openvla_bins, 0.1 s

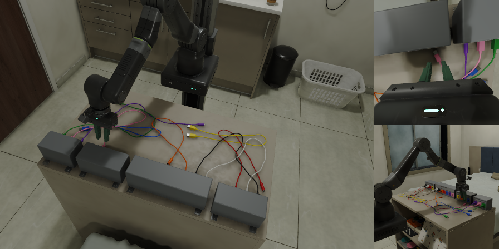R -328 49 1031, -14 78 61, -94 -30 18, 25. Base. Camera 1739, 7 -67 -74

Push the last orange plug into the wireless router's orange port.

150 132 126 128 129 130 57 128 128 128
